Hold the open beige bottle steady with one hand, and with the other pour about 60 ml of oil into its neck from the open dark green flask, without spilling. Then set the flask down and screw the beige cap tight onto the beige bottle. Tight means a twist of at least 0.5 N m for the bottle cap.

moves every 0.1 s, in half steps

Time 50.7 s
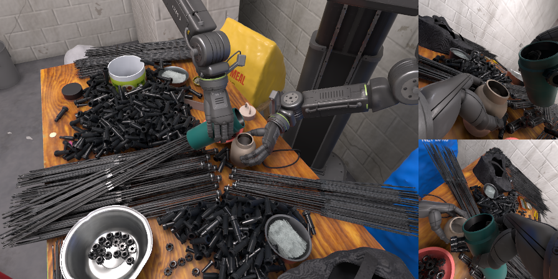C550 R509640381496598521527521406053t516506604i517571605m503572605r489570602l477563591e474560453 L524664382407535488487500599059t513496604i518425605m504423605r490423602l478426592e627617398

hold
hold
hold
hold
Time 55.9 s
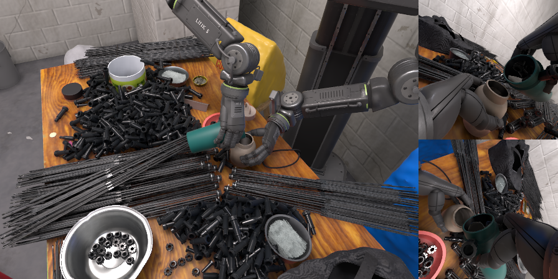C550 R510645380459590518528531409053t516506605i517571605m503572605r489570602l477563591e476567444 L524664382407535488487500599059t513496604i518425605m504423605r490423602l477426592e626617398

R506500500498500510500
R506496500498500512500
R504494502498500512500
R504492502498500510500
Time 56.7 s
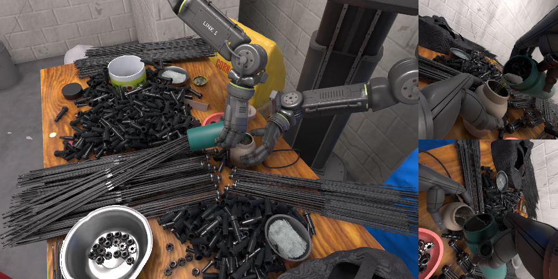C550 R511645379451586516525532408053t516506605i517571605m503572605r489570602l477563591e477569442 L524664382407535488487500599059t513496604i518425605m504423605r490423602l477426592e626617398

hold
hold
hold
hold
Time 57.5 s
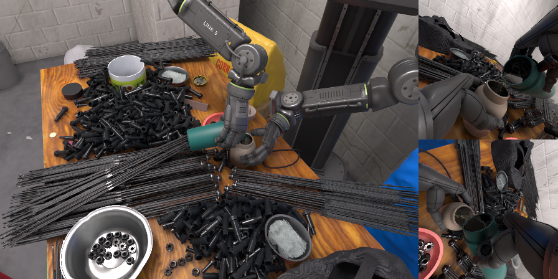C550 R511645379451586516525532409053t516506605i517571605m503572605r489570602l477563591e477569442 L524664382407535488487500599059t513496604i518425605m504423605r490423602l477426592e626617398

hold
Lt503452485r500508500l501500500
hold
hold
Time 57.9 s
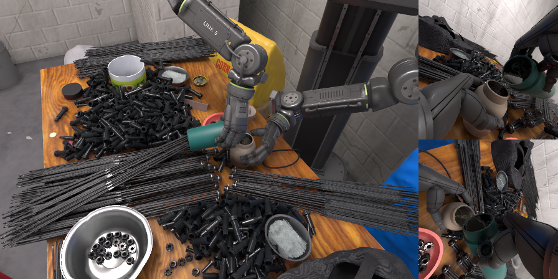C550 R511645379451586516525532409053t516506605i517571605m503572605r489570602l477563591e477569442 L524664382407535488487500599059t513495604i518425605m504423605r490423602l478425592e626617398

hold
hold
hold
hold
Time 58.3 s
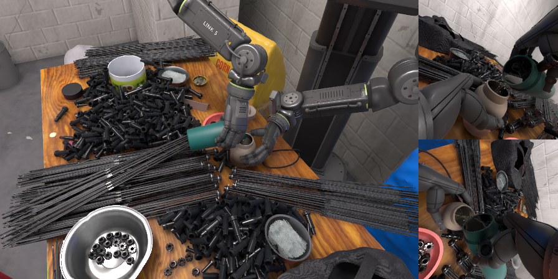C550 R511645379451586516525532409053t516506605i517571605m503572605r489570602l477563591e477569442 L524664382407535488487500599059t513495604i518425605m504423605r490423602l478425592e626617398

hold
hold
hold
hold
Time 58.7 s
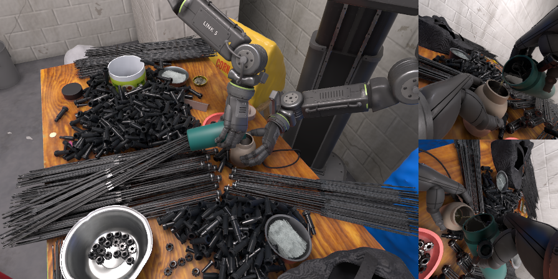C550 R511645379451586516525532409053t516506605i517571605m503572605r489570602l477563591e477569442 L524664382407535488487500599059t513495604i518425605m504423605r490423602l478425592e626617398

hold
hold
hold
hold
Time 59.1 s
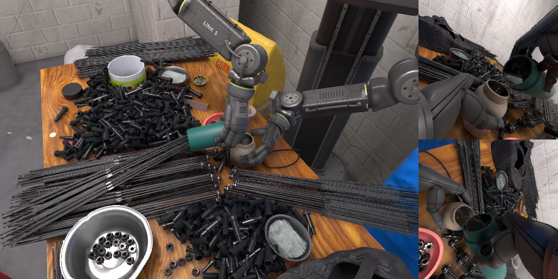C550 R511645379451586516525532409053t516506605i517571605m503572605r489570602l477563591e477569442 L524664382407535488487500599059t513495604i518425605m504423605r490423602l478425592e626617398

hold
hold
Lt502453485r501509500l499500500
hold
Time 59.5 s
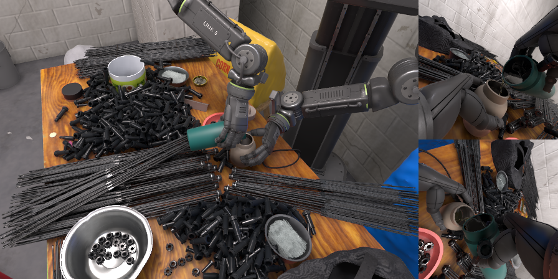C550 R511645379451586516525532409053t516506605i517571605m503572605r489570602l477563591e477569442 L524664382407535488487500599059t513495604i518425605m504423605r490423602l478425592e626617398

hold
hold
hold
hold
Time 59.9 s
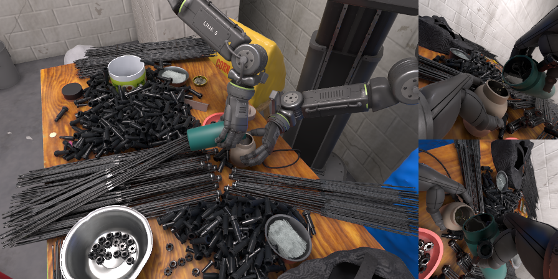C550 R511645379451586516525532409053t516506605i517571605m503572605r489570602l477563591e477569442 L524664382407535488487500599059t513495604i518425605m504423605r490423602l477426592e626617398

hold
hold
hold
hold
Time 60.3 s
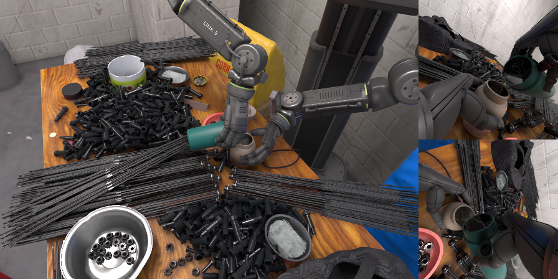C550 R511645379451586516525532409053t516506605i517571605m503572605r489570602l477563591e477569442 L524664382407535488487500599059t513495604i518425605m504423605r490423602l477426592e626617398

hold
hold
hold
hold
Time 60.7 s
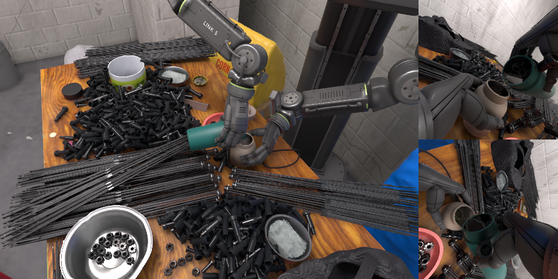C550 R511645379451586516525532409053t516506605i517571605m503572605r489570602l477563591e477569442 L524664382407535488487500599059t513495604i518425605m504423605r490423602l477425592e626617398

hold
hold
hold
hold
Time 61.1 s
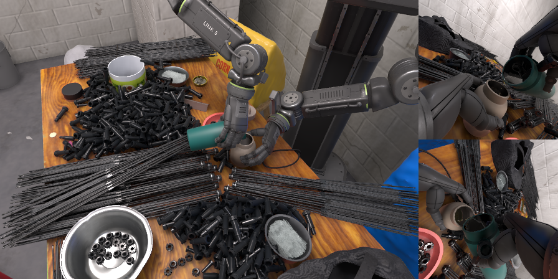C550 R511645379451586516525532409053t516506605i517571605m503572605r489570602l477563591e477569442 L524664382407535488487500599059t513495604i518425605m504423605r490423602l477425592e626617398

hold
R504496502500500504500
R504494502500500508500
R506494502500500510500
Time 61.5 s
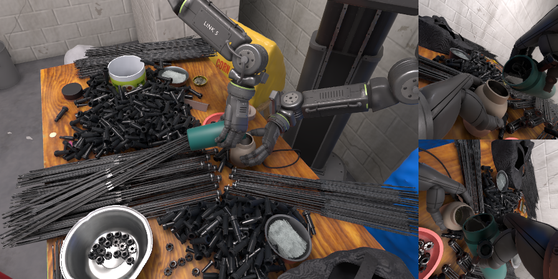C550 R511645380450585516525532409053t516506605i517571605m503572605r489570602l477563591e477570442 L524664382407535488487500599059t513495604i518425605m504423605r490423602l477425592e626617398

R506492502498500510500 Lt501453485l501500500
R506492502498500510500
R506494500498500510500
hold
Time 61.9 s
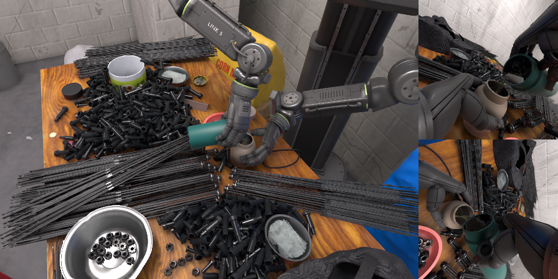C550 R511644380445582515523532408053t516506605i517571605m503572605r489570602l477563591e478571440 L524664382407535488487500599059t513495604i518425605m504423605r490423602l478425592e626617398

R504496500
hold
R502496502500500502500
hold
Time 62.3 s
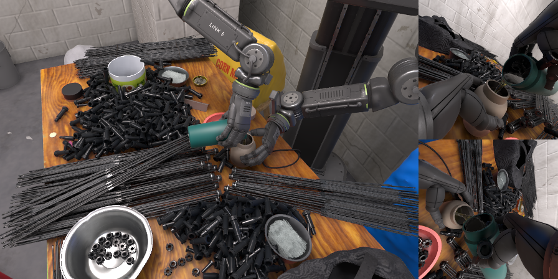C550 R511644380444581515522533408053t516506605i517571605m503572605r489570602l477563591e478571440 L524664382407535488487500599059t513495604i518425605m504423605r490423602l478425592e626617398

hold
hold
hold
hold
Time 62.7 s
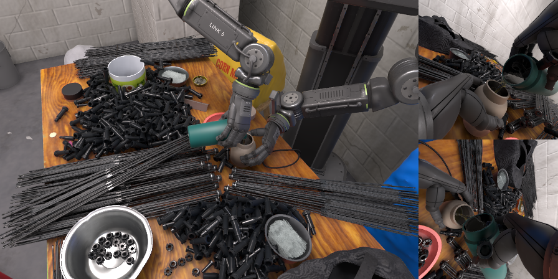C550 R511644380444581515522533408053t516506605i517571605m503572605r489570602l477563591e478571440 L524664382407535488487500599059t513495604i518425605m504423605r490423602l478425592e626617398

hold
hold
R504498500500500500500
R502500500502500492500
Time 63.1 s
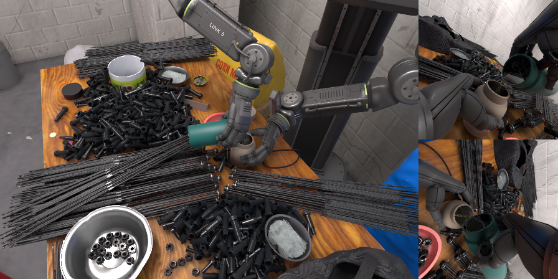C550 R511644380444581515522533408053t516506605i517571605m503572605r489570602l477563591e478571440 L524664382407535488487500599059t513495604i518425605m504423605r490423602l478425592e626617398

R500504500502500482500
R496504500505500474500
R496500500507500468500
R496490500507500466500e485466522
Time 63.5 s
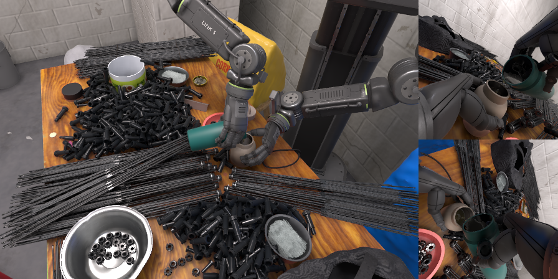C550 R511645380455588518527532409053t516506605i517571605m503572605r489570602l477563591e477568443 L524664382407535488487500599059t513495604i518425605m504423605r490423602l478425592e626617398

R498482500505500468500e487466520
R498482500503500480500
R500488500
R502494500500500498500
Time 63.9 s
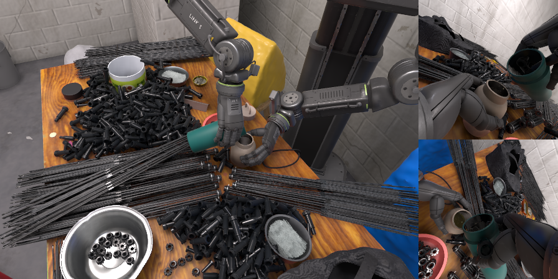C550 R511643380468593519532530410053t516506605i517571605m503572605r489570602l477563591e475564446 L524664382407535488487500599059t513495604i518425605m504423605r490423602l478425592e626617398

hold
hold
hold
hold
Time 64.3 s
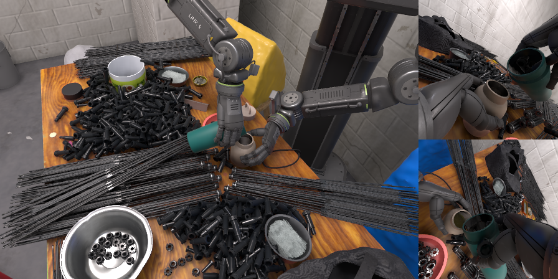C550 R511643379469593519532529410053t516506605i517571605m503572605r489570602l477563591e475564446 L524664382407535488487500599059t513495604i518425605m504423605r490423602l478425592e626617398

hold
Lr502509500l499500500
hold
hold
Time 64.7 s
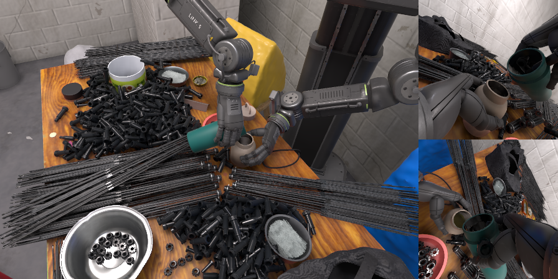C550 R511643379469593519532529410053t516506605i517571605m503572605r489570602l477563591e475564446 L524664382407535488487500599059t513495604i518425605m504423605r490423602l477425592e626617398

hold
hold
hold
hold
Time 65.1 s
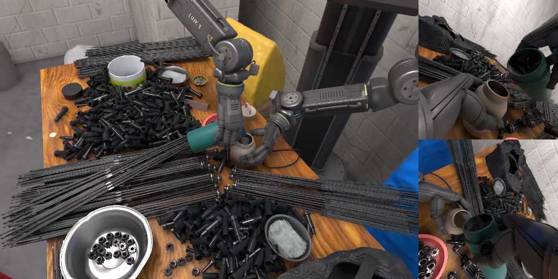C550 R511643379469593519532529410053t516506605i517571605m503572605r489570602l477563591e475564446 L524664382407535488487500599059t513495604i518425605m504423605r490423602l477425592e626617398

hold
hold
hold
hold
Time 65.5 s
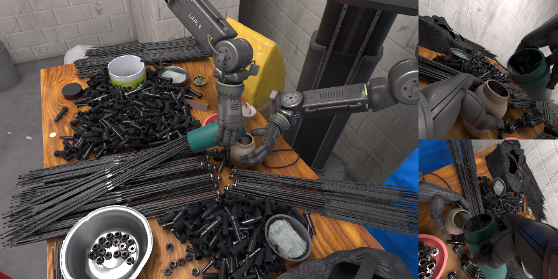C550 R511643379469593519532529410053t516506605i517571605m503572605r489570602l477563591e475564446 L524664382407535488487500599059t513495604i518425605m504423605r490423602l477425592e626617398

hold
hold
hold
hold
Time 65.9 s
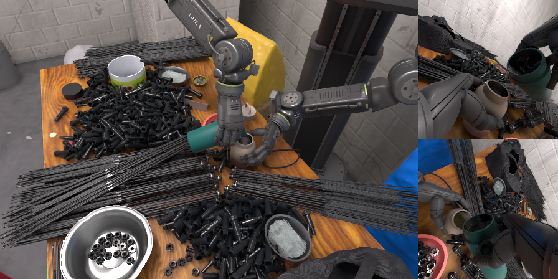C550 R511643379469593519532529410053t516506605i517571605m503572605r489570602l477563591e475564446 L524664382407535488487500599059t513495604i518425605m504423605r490423602l477425592e626617398

hold
hold
hold
hold
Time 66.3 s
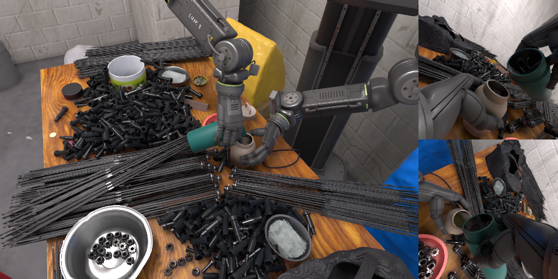C550 R511643379469593519532529410053t516506605i517571605m503572605r489570602l477563591e475564446 L524664382407535488487500599059t513495604i518425605m504423605r490423602l477425592e626617398

Lr501509501l501500500
hold
hold
Lr500508500
